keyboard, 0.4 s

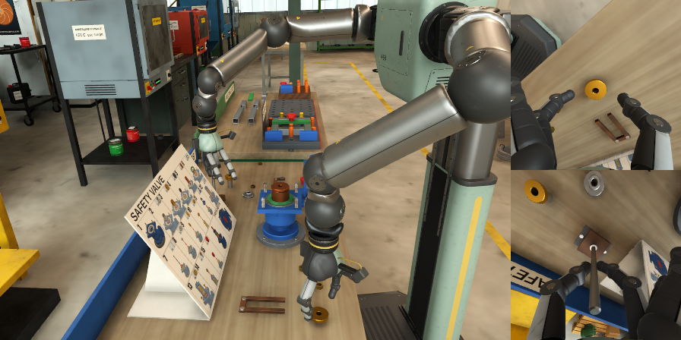R -162 530 1182, 3 100 -3, 57 -4 -82, 6, tips 0 -16 145, 23 102 129, 0 8 147, -23 100 132. L 118 603 650, 0 100 0, -71 1 -71, 65, tips 0 43 145, 23 -103 129, 0 -40 146, -23 -103 129. Base. Camera 1434, -2 40 91, 100 4 0

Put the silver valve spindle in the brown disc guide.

R> r4 x6 thumb 0 18 -11 index 0 -7 6 middle 0 -23 -19 ring 0 -10 8
